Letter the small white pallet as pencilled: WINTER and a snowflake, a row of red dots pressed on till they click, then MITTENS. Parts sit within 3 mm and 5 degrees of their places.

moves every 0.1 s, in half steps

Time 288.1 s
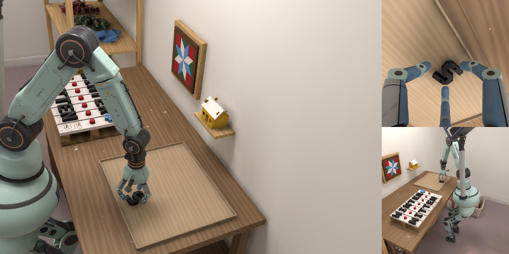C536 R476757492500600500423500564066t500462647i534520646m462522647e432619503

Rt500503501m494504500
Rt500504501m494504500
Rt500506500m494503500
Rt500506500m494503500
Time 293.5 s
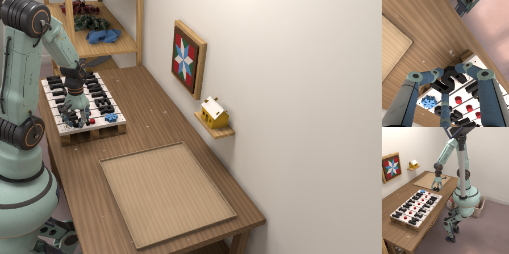C536 R406735568501600499433501574051t500488646i526515646m450529647e394605515

R439522548
R465526529502502502500
R485526513
R495516503
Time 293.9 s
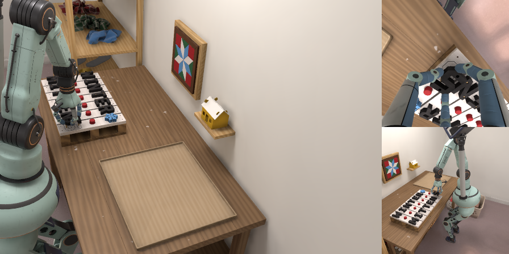C536 R397740575501600500434501575051t500488646i526515646m450529647e395607524

hold
hold
hold
R502502500502500502500t500506498m514494499
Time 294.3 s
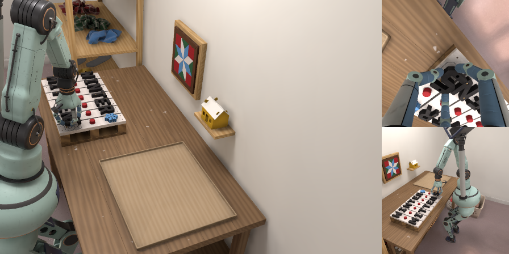C536 R397741575500600500434500575051t500488646i526515646m450529647e395607525

R502506498505498503500
R500508498506498501500
R500508500
R500508500
